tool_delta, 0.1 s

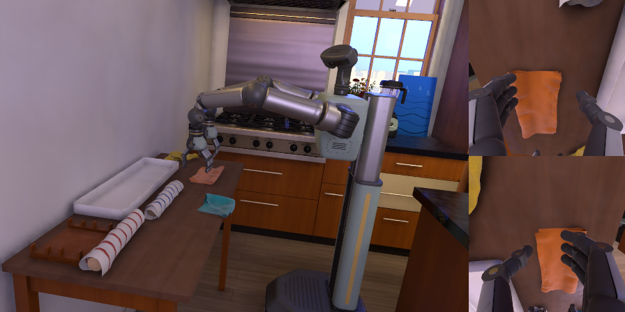R -102 468 1698, 3 100 -6, 99 -3 -13, 46, tips 0 -33 145, 23 31 147, 0 31 147, -23 31 147. L -135 470 1479, 5 100 4, -97 4 25, 98, tips 0 58 145, 23 -57 147, 0 -57 147, -23 -57 147. Base. Camera 545, 2 27 96, 100 -8 0

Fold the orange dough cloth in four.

R508499490503500501501t500500500i500500500m500500500r500500500 L500500491499501512502t500501500i500499500m500499500r500499500 B500500500
